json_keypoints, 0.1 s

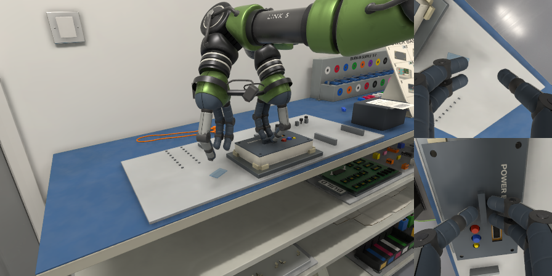R 364 160 73, 7 0 -100, 100 1 7, 11, tips 0 -15 145, 12 14 146, -12 14 146. L 317 342 102, 0 0 -100, -59 81 0, 35, tips 0 26 146, 12 -26 146, -12 -25 147. Base. Camera -104 566 308, 84 -41 -36, -46 -89 -7
{"right": {"points": [355.4, 159.8, 192.5, 348.7, 159.5, 71.6, 379.7, 159.7, 73.9], "thumb": [0.0, -14.5, 144.8], "index": [11.5, 13.7, 146.1], "middle": [-11.5, 13.6, 146.2]}, "left": {"points": [317.4, 342.2, 222.0, 301.2, 364.2, 102.0, 333.4, 320.0, 102.0], "thumb": [0.0, 26.3, 145.6], "index": [11.5, -25.6, 146.3], "middle": [-11.5, -25.4, 146.6]}, "base": [0.0, 0.0, 0.000]}

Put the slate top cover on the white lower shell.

{"right": {"points": [361.0, 146.8, 216.9, 353.5, 148.1, 96.1, 385.6, 145.0, 98.4], "thumb": [0.0, -15.1, 145.0], "index": [11.5, 13.8, 146.0], "middle": [-11.5, 13.7, 146.2]}, "left": {"points": [342.3, 329.7, 205.5, 328.6, 353.3, 85.5, 355.5, 305.6, 85.5], "thumb": [0.0, 25.9, 145.3], "index": [11.5, -25.8, 146.2], "middle": [-11.5, -25.5, 146.6]}, "base": [0.1, 0.1, 0.000]}
